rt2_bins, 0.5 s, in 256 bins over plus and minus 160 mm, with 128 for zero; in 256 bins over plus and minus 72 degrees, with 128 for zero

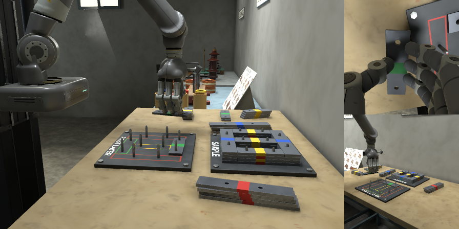R 502 84 98, 1 1 -100, -30 -96 -1, 15, tips 0 -25 176, 30 14 178, 0 14 178, -30 14 178. Base. Camera 633 -977 334, -13 96 -24, 99 13 -1

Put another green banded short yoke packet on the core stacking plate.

0 72 48 128 128 128 61 254 128 128 128 128 128 128 128 128 128 128 128 128 128 128 128
